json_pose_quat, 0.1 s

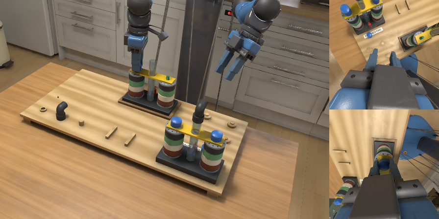R 419 -62 179, 0 0 -100, -97 -25 0, 31. L 429 246 252, 41 -28 -87, -57 -82 0, 37. Base. Camera 1306 383 741, -75 -27 -60, -40 91 8
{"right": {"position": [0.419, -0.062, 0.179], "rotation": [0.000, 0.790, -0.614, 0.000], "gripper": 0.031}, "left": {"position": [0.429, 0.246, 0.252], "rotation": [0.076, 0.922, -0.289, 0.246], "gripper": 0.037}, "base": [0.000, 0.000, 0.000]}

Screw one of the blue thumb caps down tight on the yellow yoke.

{"right": {"rotation": [0.000, 0.621, -0.784, 0.000], "gripper": 0.025}}
